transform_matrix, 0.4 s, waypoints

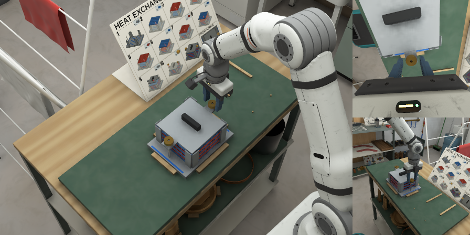R 569 -96 980, 0 0 -100, 100 -1 0, 42. Base. Camera -12 539 2047, 46 -38 -80, -65 -76 -1
matrix: 0.014 1.000 0.003 0.569 1.000 -0.014 -0.002 -0.096 -0.002 0.003 -1.000 0.980; gripper: 0.042
base: 0.000 0.000 0.000

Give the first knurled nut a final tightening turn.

matrix: 0.014 1.000 0.004 0.569 1.000 -0.014 -0.003 -0.095 -0.003 0.004 -1.000 0.976
